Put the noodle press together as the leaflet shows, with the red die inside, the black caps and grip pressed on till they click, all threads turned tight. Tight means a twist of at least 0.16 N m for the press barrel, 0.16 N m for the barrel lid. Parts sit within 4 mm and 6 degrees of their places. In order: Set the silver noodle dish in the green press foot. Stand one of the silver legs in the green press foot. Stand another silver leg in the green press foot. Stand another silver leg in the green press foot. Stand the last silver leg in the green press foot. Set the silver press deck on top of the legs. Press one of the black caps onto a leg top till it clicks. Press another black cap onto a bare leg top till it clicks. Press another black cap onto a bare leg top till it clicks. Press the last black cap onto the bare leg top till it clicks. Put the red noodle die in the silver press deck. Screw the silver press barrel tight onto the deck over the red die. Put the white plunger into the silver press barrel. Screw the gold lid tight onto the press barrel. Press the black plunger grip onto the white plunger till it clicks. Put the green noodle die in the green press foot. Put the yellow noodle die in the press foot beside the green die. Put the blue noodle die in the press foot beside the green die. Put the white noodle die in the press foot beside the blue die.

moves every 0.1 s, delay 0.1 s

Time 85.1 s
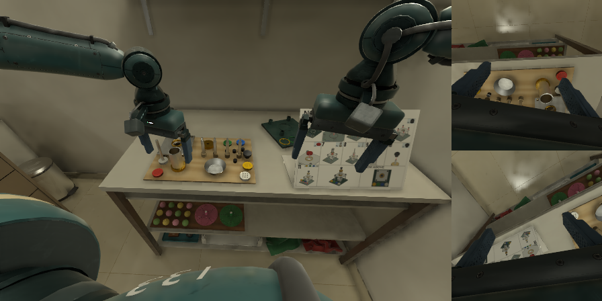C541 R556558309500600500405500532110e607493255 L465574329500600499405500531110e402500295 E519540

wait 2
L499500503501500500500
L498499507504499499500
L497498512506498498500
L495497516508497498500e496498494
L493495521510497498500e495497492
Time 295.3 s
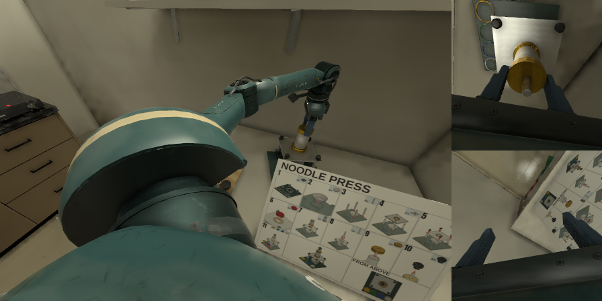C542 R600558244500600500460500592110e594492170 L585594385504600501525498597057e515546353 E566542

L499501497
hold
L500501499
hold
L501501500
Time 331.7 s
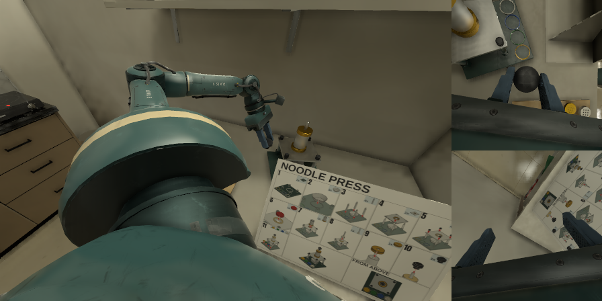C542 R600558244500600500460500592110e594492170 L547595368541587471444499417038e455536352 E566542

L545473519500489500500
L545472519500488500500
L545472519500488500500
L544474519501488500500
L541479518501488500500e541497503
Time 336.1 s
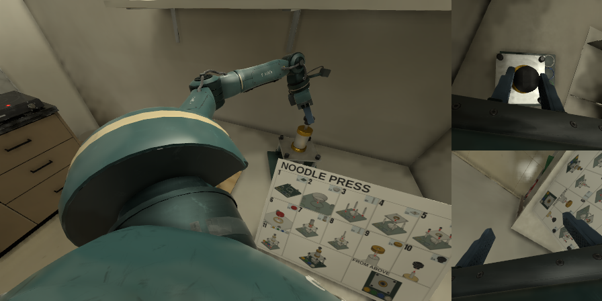C542 R600558244500600500460500592110e594492170 L586581385551585486475499403038e492544359 E566542

hold
L500500500
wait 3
L500500501500500500514
hold
hold
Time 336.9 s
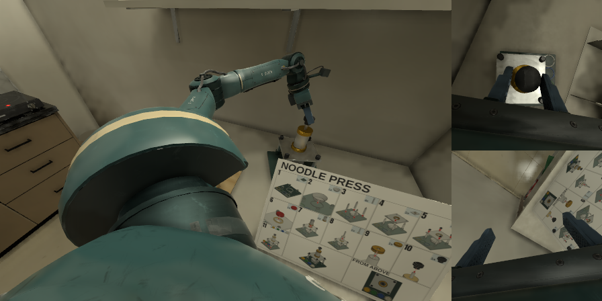C542 R600558244500600500460500592110e594492170 L586581386551585486475499403049e491544359 E566542

hold
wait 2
L500491499
L498482499
L487481499500498501500
L474488499500494503506
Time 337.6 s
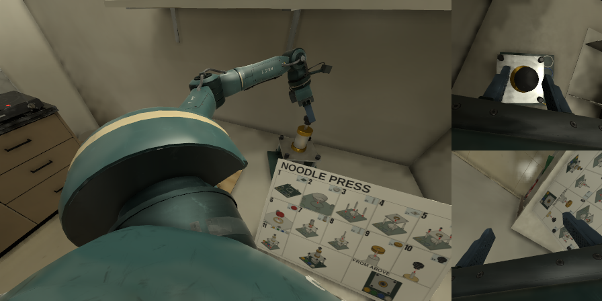C542 R600558244500600500460500592110e594492170 L585577385551585486475499403052e492543359 E566542

L462503500499490505500
L456519500499487506500
L455528500499486506500
L455530499498487506500
L455530499498488505500
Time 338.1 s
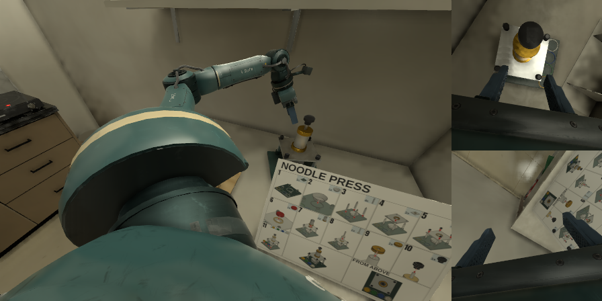C542 R600558244500600500460500592110e594492170 L566581385545589495494497400058e473541358 E566542

L455531499499488505500
L455531499499488506500
L455530499499488506500
L456530499499488506500
L455530499498488505500
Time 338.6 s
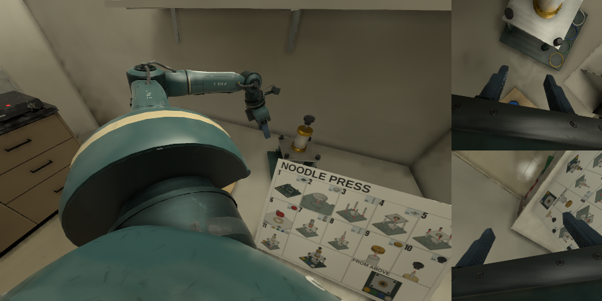C542 R600558244500600500460500592110e594492170 L541598384536593502518495402058e454536352 E566542

L455530499498488505500e479491488
L455530499499488506500
L455530498499489506500
L455531498499488506500
L456531498499487506500
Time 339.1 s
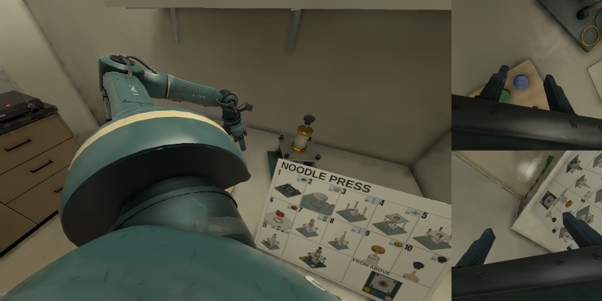C542 R600558244500600500460500592110e594492170 L517614384525597507539496408058e443530346 E566542

L457531499499487506500
L463529499499489505500
L472526499499493503500
L482522499500497502500
L490517500500499501500
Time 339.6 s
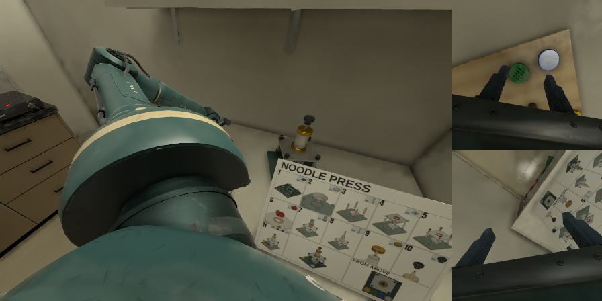C542 R600558244500600500460500592110e594492170 L496630383515598509558499418058e441527344 E566542

L497509500
hold
L500500500
hold
L500502500
L500508500
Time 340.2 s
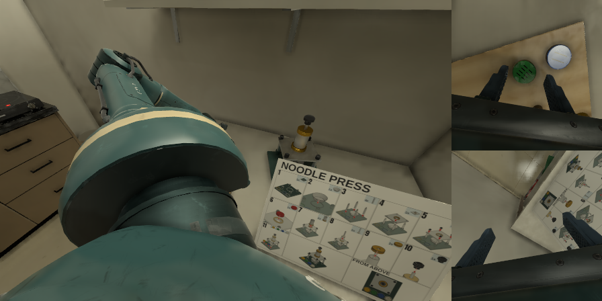C542 R600558244500600500460500592110e594492170 L494634383514599509558499419058e443528345 E566542

L500515500
L500516500
L500513500
L499508500
hold
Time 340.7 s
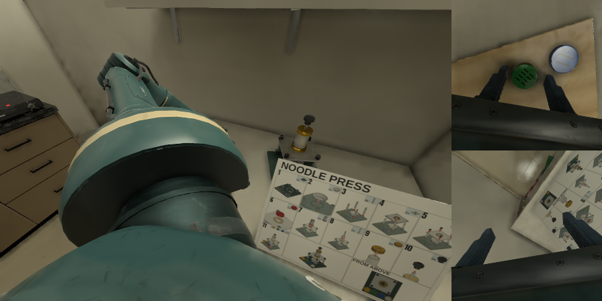C542 R600558244500600500460500592110e594492170 L494641382514599509558499419058e446530347 E566542

hold
L501500500500500500460
L501500500500500500460
L500500500500500500460
L500500500500500500460
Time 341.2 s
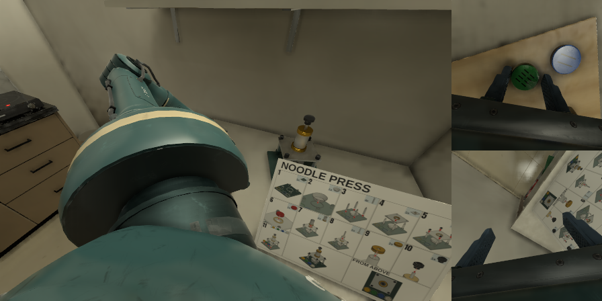C542 R600558244500600500460500592110e594492170 L494641382514599509558499419045e446531348 E566542

L500500500500500500490
L500500500500500500490
L500500500500500500490
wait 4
L501489500e492499495
L503477499e487493491
L510466496
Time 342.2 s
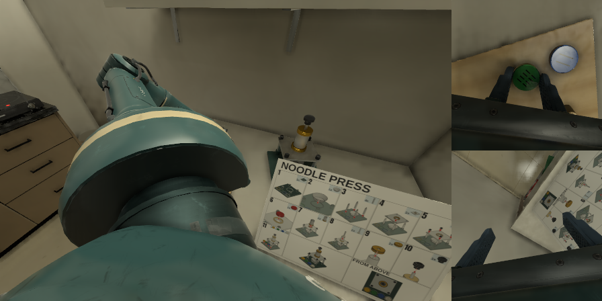C542 R600558244500600500460500592110e594492170 L494638382514599509558499419042e445530347 E566542

L520462493500498500500
L533466490500494500500
L542474487499491500500
L547482485499490500500
L549487485500490500500
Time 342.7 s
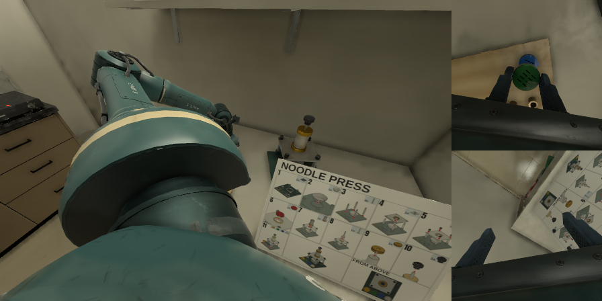C542 R600558244500600500460500592110e594492170 L510622378513599510566499425042e443528345 E566542

L550489484500491500500
L550489484500491500500
L549489484500491500500
L549489484500491500500
L549489484500491499500
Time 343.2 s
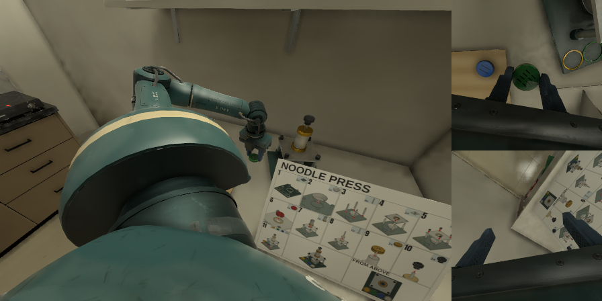C542 R600558244500600500460500592110e594492170 L536616369511599512578499437042e457538353 E566542

L550490484500491499500
L550490485500490500500
L549493484500490500500e549513505
L548502484501490500500
R500500500 L545513486501491500500
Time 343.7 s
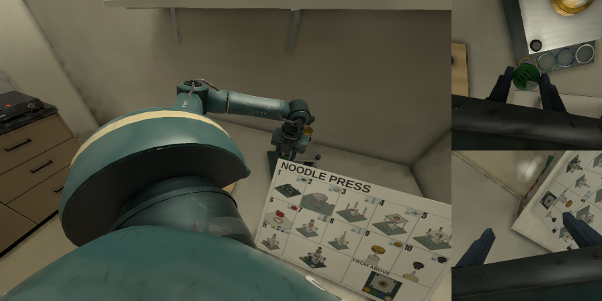C542 R600558244500600500460500592110e594492170 L563611360509599514588499452042e481548358 E566542

L532530489500494500500
L519543493
L508545498
L502539500
L499529500
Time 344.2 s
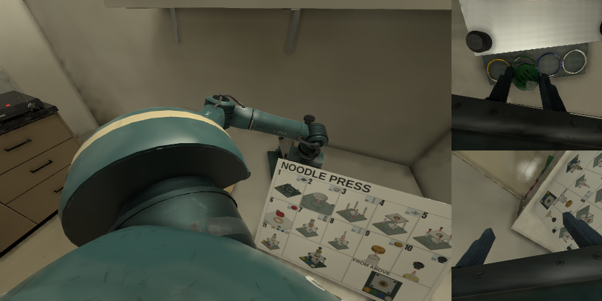C542 R600558244500600500460500592110e594492170 L576629356507599515591500459042e499557356 E566542

L499520500
L499510500
hold
hold
L500500500
L500502500
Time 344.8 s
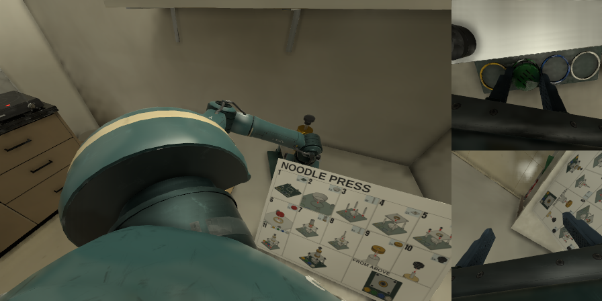C542 R600558244500600500460500592110e594492170 L575636356507599515591500459042e499560354 E566542

L499505500
L499506499
L500506499
L500505500
L500505500
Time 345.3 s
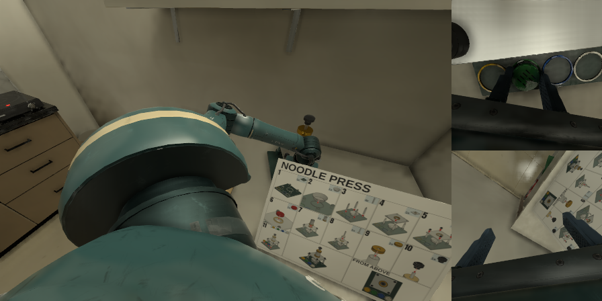C542 R600558244500600500460500592110e594492170 L575639356507599515591500459042e500561354 E566542

hold
L500500500
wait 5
L500500500500500500510
L500500499500500500509
hold
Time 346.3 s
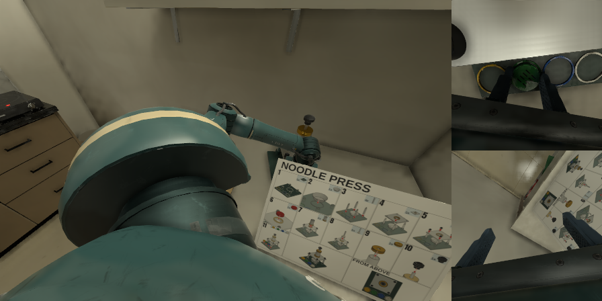C542 R600558244500600500460500592110e594492170 L575640356507599515591500459046e500562354 E566542

L500500500
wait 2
L500498500
L500489500
L500476500
L500462500
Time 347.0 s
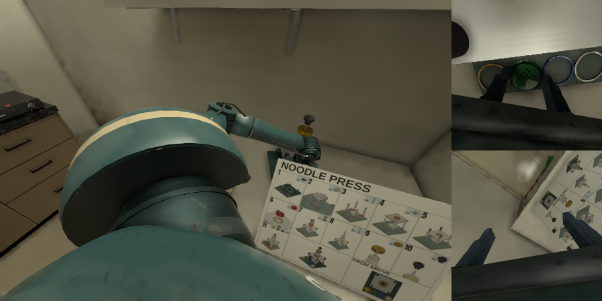C542 R600558244500600500460500592110e594492170 L575638356507599515591500459051e499561354 E566542

L499452501
L494448504
L488451508500501500507
L479462514501506498500
L471476519502513497500
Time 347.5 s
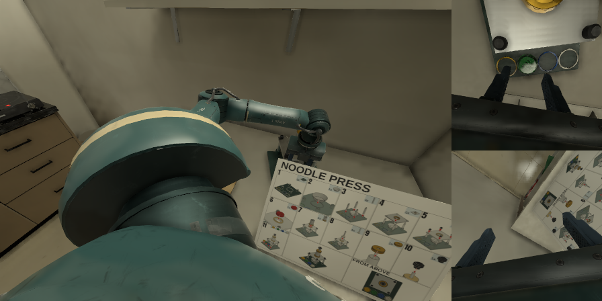C542 R600558244500600500460500592110e594492170 L573613358508598516591499458053e494552357 E566542

L462492523502516496500
L457503523502517496500
L452509515502516496500
L452510504502516496500
L459509495503517496500
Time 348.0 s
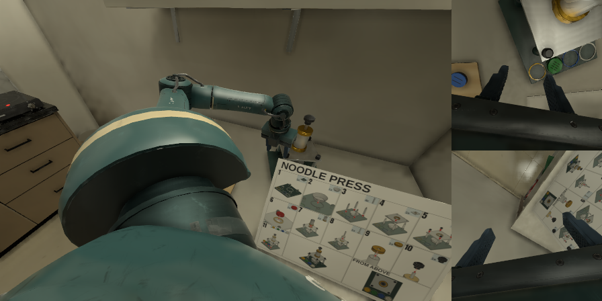C542 R600558244500600500460500592110e594492170 L552609368519597515576495435058e467543356 E566542

L467508490503518495500
L470508487502518495500
L469508484502518496500e468481482
L467508480503518496500
L466509476503518495500
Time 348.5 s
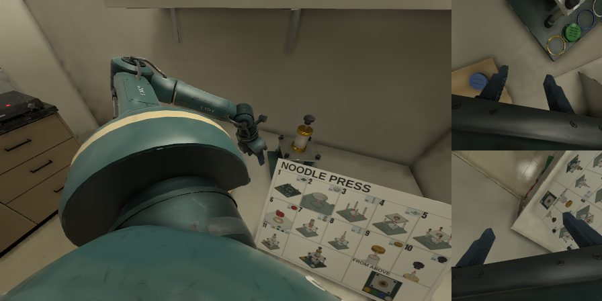C542 R600558244500600500460500592110e594492170 L533613363532594511550493414058e447531348 E566542

L465509473502518495500
L465509472502518495500
L466510472502518495500
L467511473502518495500
L472512476503518496500e495487490
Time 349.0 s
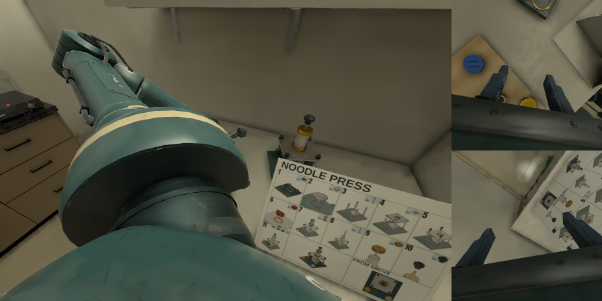C542 R600558244500600500460500592110e594492170 L514618348544590503518495402058e435518336 E566542

L476514480503517496500e490500490
L479519483502512497500
L481523485501507498500
L488523490
L495519496e511507514
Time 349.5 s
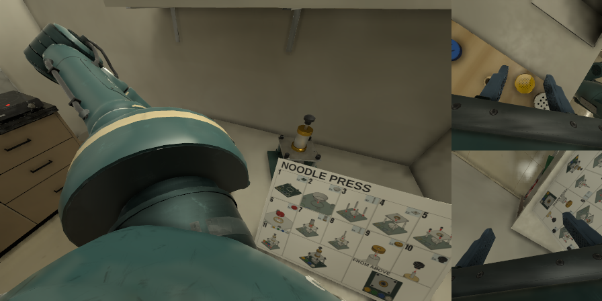C542 R600558244500600500460500592110e594492170 L501627338550587495494498400058e431517332 E566542

L498512498500501501500
hold
L500500500
hold
hold
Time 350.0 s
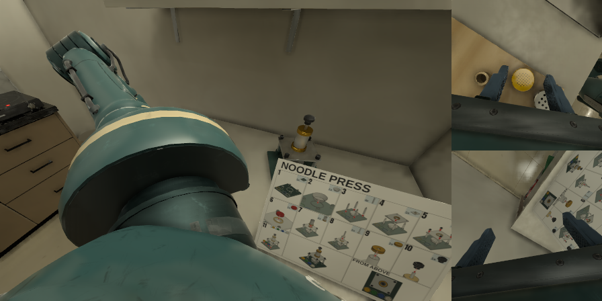C542 R600558244500600500460500592110e594492170 L499632336549587495492498400058e435519337 E566542

L500508501
L499517501e515508515
L499519501e520508518
L500515500e515508514
L500508500e508505507
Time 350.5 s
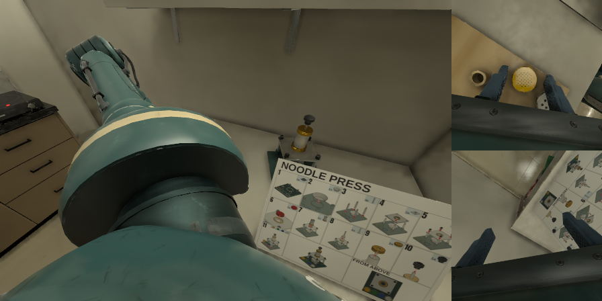C542 R600558244500600500460500592110e594492170 L499638337549587495492498400058e440522342 E566542

hold
hold
hold
L500500500500500500460
L500500500500500500460
L500500500500500500460
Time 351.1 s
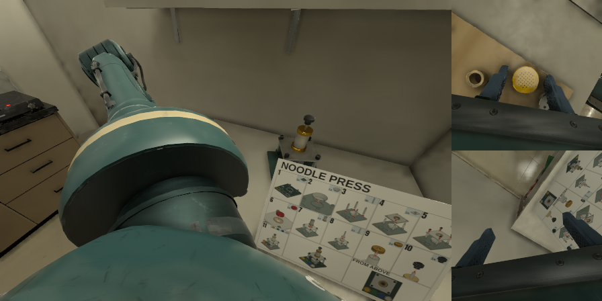C542 R600558244500600500460500592110e594492170 L499640337549587495492498400055e442523344 E566542

L500500500500500500460
L500500500500500500490
L500500500500500500490
L500500500500500500490
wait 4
L501489502
L504479505e480490481
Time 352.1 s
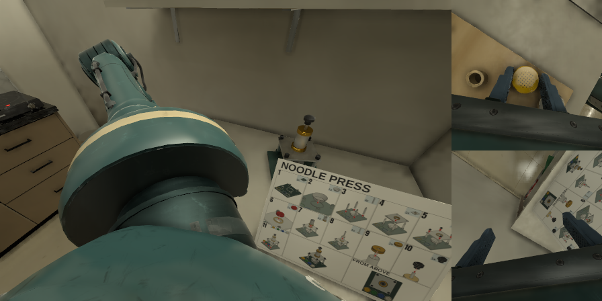C542 R600558244500600500460500592110e594492170 L499640337549587495492498400042e442523344 E566542

L515476515e481496483
L527479525e492504494
L535487534e503511506
L538494537e512518514
L539498538e518520518
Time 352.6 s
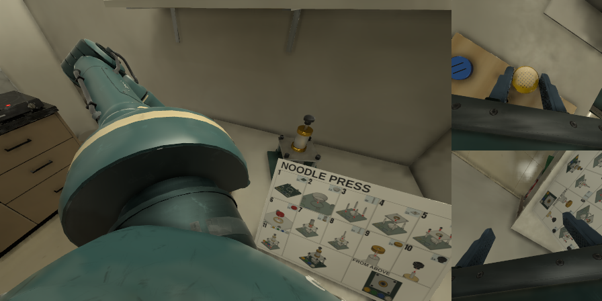C542 R600558244500600500460500592110e594492170 L511630349549587494492498400042e437523340 E566542

L539500537e522522519
L541500533
L544500529
L548500520
L551500509
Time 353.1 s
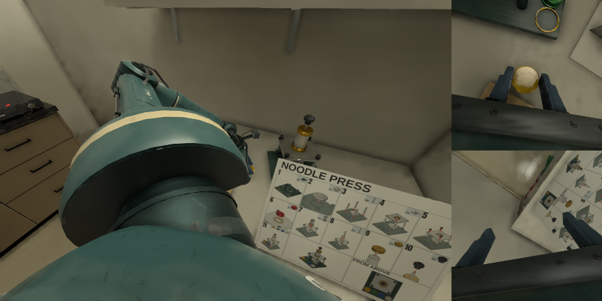C542 R600558244500600500460500592110e594492170 L534630367549587494492498400042e449534350 E566542

L550501494
L546502482501499500500
L540504477
L532507478
L521510485
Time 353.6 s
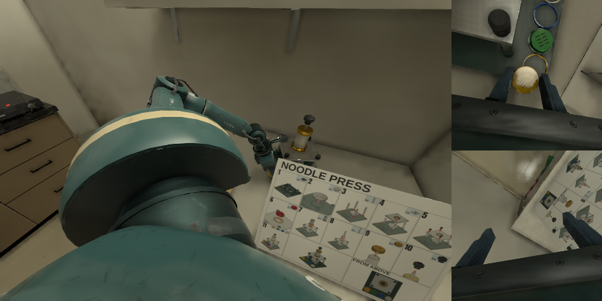C542 R600558244500600500460500592110e594492170 L558631360549587495493499400042e465544356 E566542

L511511492
L504508497
hold
hold
hold
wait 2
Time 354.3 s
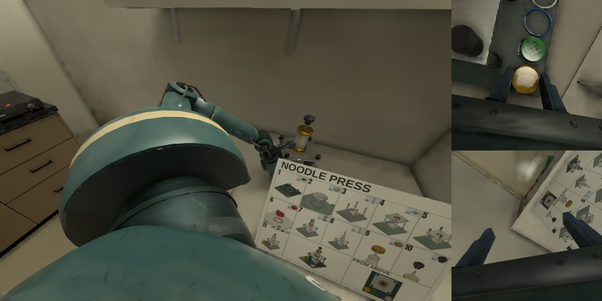C542 R600558244500600500460500592110e594492170 L563635357549587495493499400042e471548357 E566542

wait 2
L500501500
L501503498
L501505497
L501505499
L500505500499500500500
L500506500
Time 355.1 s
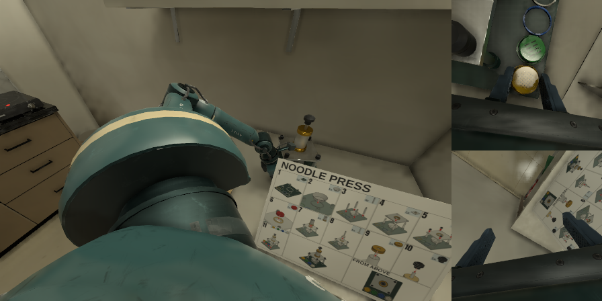C542 R600558244500600500460500592110e594492170 L563637357549587495493499400042e472549357 E566542

L500505499
hold
hold
L500500500500501500510
L500500500500501500508
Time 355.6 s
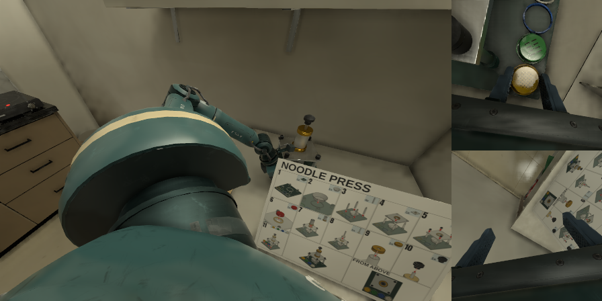C542 R600558244500600500460500592110e594492170 L563638356549587495493498400042e473550357 E566542

hold
hold
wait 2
L499491501
L496482502500499500500
L486477506500497500500
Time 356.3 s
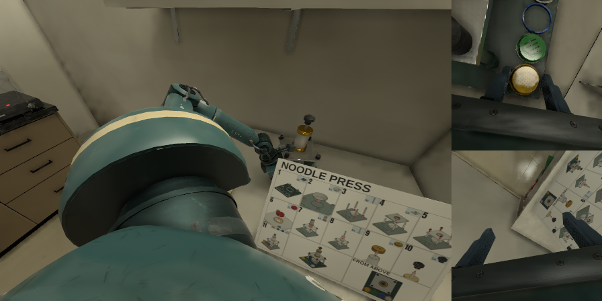C542 R600558244500600500460500592110e594492170 L563637357549587494492498400050e472549357 E566542

L474479510500495501508
L465485514500490503500
L459492517499486505500
L455498519499486505500
L454500519499486505500
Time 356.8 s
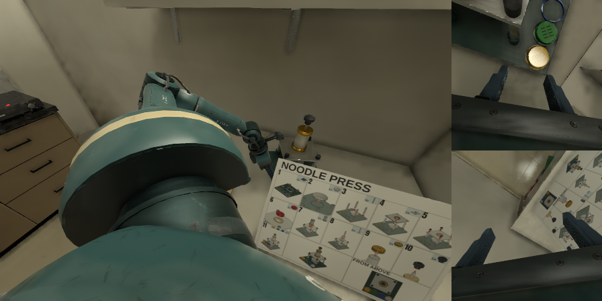C542 R600558244500600500460500592110e594492170 L549628363546589501507498400058e459540354 E566542

L453501519499486505500
L453501519499487504500e477487488
L455502518499486504500e480489488
L459504517499486505500e484491490
L464507514500489505500
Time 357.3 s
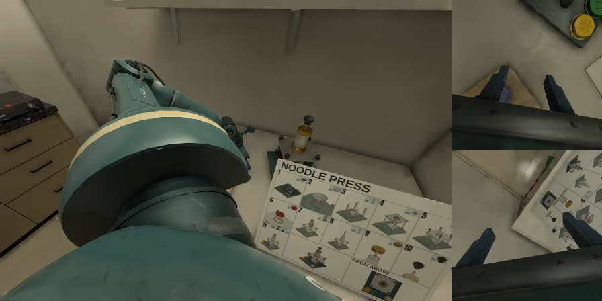C542 R600558244500600500460500592110e594492170 L524628373537592510532497405058e446532348 E566542

L473507511500493502500
L482510507500496501500
L489510505
L495507502
hold
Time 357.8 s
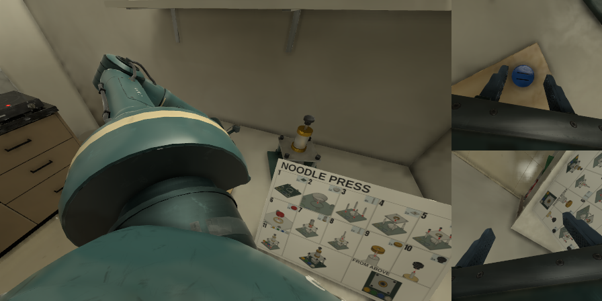C542 R600558244500600500460500592110e594492170 L510633378531594514544499410058e443530346 E566542

hold
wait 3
L501500500
hold
L501500500
hold
